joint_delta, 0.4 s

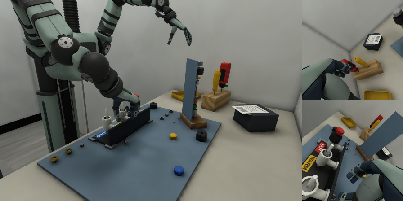R joints 146 36 -17 94 -28 -43 -66, 475 -341 106, -12 10 -99, 61 79 0, 29, tips 12 18 105, 20 60 105, 5 60 105, -8 34 55. L joints 158 4 27 87 30 -34 -6, 571 114 319, 0 0 -100, -100 0 0, 81, tips 13 10 103, 18 -89 104, 3 -89 105, -11 -90 102. Torso joints 651. Base. Camera 691 -817 352, -25 91 -34, 96 27 2

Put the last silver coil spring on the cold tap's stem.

R358521576355440355440501t500500500i500500500m500500500r500500500 B500500500
